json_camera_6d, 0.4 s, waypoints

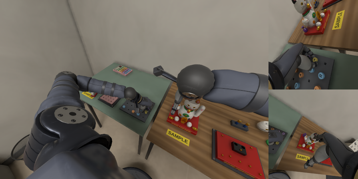R 195 61 415, 0 72 69, 67 -51 53, 96, tips 15 -12 123, 21 106 124, 4 106 125, -13 107 122, -28 104 102. L 84 153 670, 2 72 70, -97 18 -16, 6, tips 15 -32 125, 16 -62 126, 7 -43 74, -10 -40 66, -22 -39 60. Base. Camera 601, 0 -72 -69
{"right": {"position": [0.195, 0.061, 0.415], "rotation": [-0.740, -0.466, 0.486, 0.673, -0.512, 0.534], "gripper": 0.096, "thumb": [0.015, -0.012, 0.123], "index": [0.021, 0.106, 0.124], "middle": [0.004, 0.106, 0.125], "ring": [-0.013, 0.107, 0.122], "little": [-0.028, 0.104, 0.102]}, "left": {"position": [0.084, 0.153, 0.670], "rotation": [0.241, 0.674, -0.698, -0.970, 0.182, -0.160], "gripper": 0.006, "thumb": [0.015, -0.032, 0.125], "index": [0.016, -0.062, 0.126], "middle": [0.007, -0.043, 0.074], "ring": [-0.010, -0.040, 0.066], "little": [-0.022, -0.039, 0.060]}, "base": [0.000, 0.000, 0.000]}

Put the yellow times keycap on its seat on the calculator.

{"right": {"position": [0.194, 0.060, 0.416], "rotation": [-0.740, -0.466, 0.486, 0.673, -0.511, 0.534], "gripper": 0.096, "thumb": [0.015, -0.012, 0.123], "index": [0.021, 0.106, 0.124], "middle": [0.004, 0.106, 0.125], "ring": [-0.013, 0.107, 0.122], "little": [-0.028, 0.104, 0.102]}, "left": {"position": [0.084, 0.146, 0.664], "rotation": [0.238, 0.675, -0.698, -0.971, 0.184, -0.153], "gripper": 0.000, "thumb": [0.016, -0.047, 0.120], "index": [0.018, -0.048, 0.120], "middle": [0.007, -0.043, 0.071], "ring": [-0.010, -0.040, 0.063], "little": [-0.021, -0.039, 0.057]}, "base": [0.000, 0.000, 0.000]}
